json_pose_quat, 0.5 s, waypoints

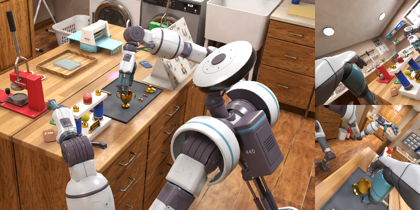R 690 -119 119, 1 0 -100, -30 95 0, 67, tips 21 14 153, 34 101 155, 9 102 154. L 565 430 223, 69 -31 -66, -60 28 -75, 119, tips 21 14 152, 30 -130 154, 6 -130 154. Base. Camera -403 1302 1081, 47 -73 -51, -81 -58 8
{"right": {"position": [0.690, -0.119, 0.119], "rotation": [0.003, -0.152, 0.988, -0.001], "gripper": 0.067, "thumb": [0.021, 0.014, 0.153], "index": [0.034, 0.101, 0.155], "middle": [0.009, 0.102, 0.154]}, "left": {"position": [0.565, 0.430, 0.223], "rotation": [0.226, -0.492, 0.766, -0.347], "gripper": 0.119, "thumb": [0.021, 0.014, 0.152], "index": [0.030, -0.130, 0.154], "middle": [0.006, -0.130, 0.154]}, "base": [0.000, 0.000, 0.000]}

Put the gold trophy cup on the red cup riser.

{"right": {"position": [0.691, -0.119, 0.087], "gripper": 0.063, "thumb": [0.022, 0.018, 0.153], "index": [0.034, 0.099, 0.155], "middle": [0.009, 0.101, 0.154]}, "left": {"position": [0.565, 0.430, 0.222]}}
